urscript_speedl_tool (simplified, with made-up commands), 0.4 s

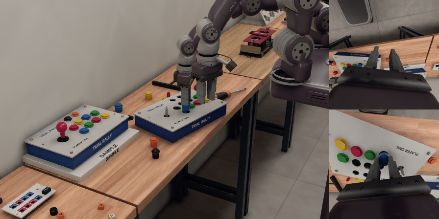R 76 785 1661, 0 100 0, -26 0 -97, 26. L 129 647 1386, 0 100 0, -76 0 -64, 32. Base. Camera 893, 0 44 90, 100 1 0

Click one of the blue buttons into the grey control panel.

right: speedl(in_tool([-0.002, 0.000, 0.009, 0.00, 0.00, 0.00]), a=5)
right: rq_move(255)
left: speedl(in_tool([0.000, 0.000, 0.000, 0.00, 0.00, 0.00]), a=5)
left: rq_move(168)
set_base([0.000, 0.000, 0.000])
